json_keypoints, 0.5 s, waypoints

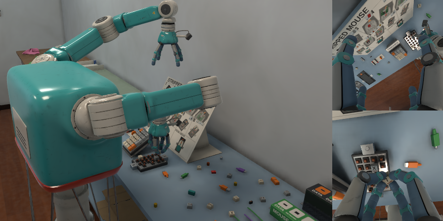R 372 -17 79, 1 -1 -100, -84 -55 0, 11, tips 0 -12 123, 12 0 123, 0 13 123, -12 0 123. L 513 127 406, 0 0 -100, 0 -100 0, 126, tips 0 73 123, 73 0 123, 0 -73 123, -73 0 123. Base. Camera -262 -961 702, 54 76 -37, 82 -57 1
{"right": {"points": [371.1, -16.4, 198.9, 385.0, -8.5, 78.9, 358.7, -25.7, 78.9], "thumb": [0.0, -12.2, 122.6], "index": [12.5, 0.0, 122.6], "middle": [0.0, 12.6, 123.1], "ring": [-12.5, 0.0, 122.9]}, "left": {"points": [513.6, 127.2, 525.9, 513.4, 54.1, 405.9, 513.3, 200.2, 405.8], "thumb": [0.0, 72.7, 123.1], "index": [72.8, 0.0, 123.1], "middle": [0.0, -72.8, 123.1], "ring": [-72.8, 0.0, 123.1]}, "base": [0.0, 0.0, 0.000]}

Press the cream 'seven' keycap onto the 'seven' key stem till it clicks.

{"right": {"points": [358.5, 55.9, 200.1, 369.8, 54.3, 80.3, 349.8, 55.7, 80.0], "thumb": [0.0, -5.8, 119.1], "index": [2.9, 0.0, 117.5], "middle": [0.0, 2.0, 117.6], "ring": [-3.2, 0.0, 118.6]}, "left": {"points": [513.5, 127.4, 525.4, 513.4, 54.3, 405.4, 513.4, 200.4, 405.3]}, "base": [0.1, 0.0, -0.001]}
